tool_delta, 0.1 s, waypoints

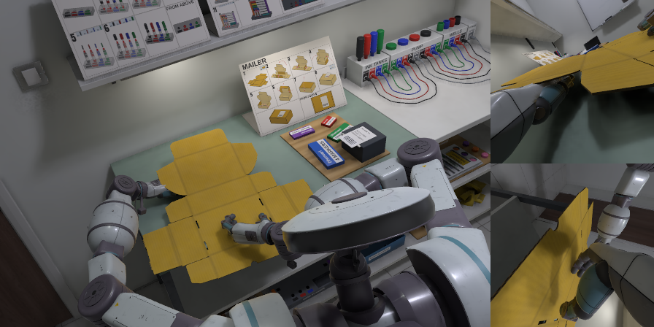R -109 1049 964, -5 38 92, -100 5 -7, 72, tips 21 11 153, 28 103 154, 6 104 155. L -363 1125 1149, 27 94 21, -72 34 -60, 35, tips 73 -128 92, 37 -177 119, 6 -190 126. Base. Camera 1879, -7 64 76, 99 11 0

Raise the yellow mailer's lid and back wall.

R509500505500499500501t500499500i502503501m500500500 L560477476500508519501t500500500m500501501 B500500500
